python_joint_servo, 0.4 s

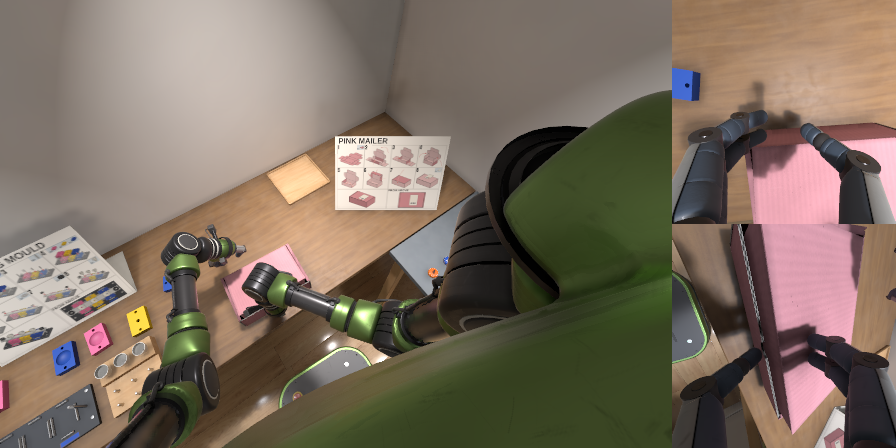R joints -37 -1 87 8 -96 38, 417 2 105, 46 0 -89, 89 -1 46, 50, tips 0 -33 145, 12 34 147, -12 34 146. L joints -9 17 65 41 -73 76, 601 70 125, 24 -2 -97, -15 -99 -2, 36, tips 0 27 145, 12 -26 147, -12 -26 146. Torso joints 833. Base. Camera 91 -35 1021, 42 -26 -87, -52 -85 0
right.servo_j([-0.648, -0.019, 1.518, 0.138, -1.671, 0.663])
right.gripper.move(0.050)
right.move_thumb(0.000, -0.033, 0.145)
right.move_index(0.012, 0.034, 0.147)
right.move_middle(-0.012, 0.034, 0.146)
left.servo_j([-0.160, 0.301, 1.133, 0.715, -1.276, 1.326])
left.gripper.move(0.036)
left.move_thumb(0.000, 0.027, 0.145)
left.move_index(0.012, -0.026, 0.147)
left.move_middle(-0.012, -0.026, 0.146)
torso.move(0.833)
base.move(0.000, 0.000, 0.000)

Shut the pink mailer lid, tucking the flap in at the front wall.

right.servo_j([-0.634, 0.008, 1.425, 0.171, -1.652, 0.643])
right.gripper.move(0.048)
right.move_index(0.012, 0.032, 0.146)
right.move_middle(-0.012, 0.031, 0.147)
left.servo_j([0.041, 0.094, 1.417, 0.673, -1.300, 0.944])
left.gripper.move(0.025)
left.move_thumb(0.000, 0.020, 0.145)
left.move_index(0.012, -0.020, 0.146)
left.move_middle(-0.012, -0.020, 0.146)
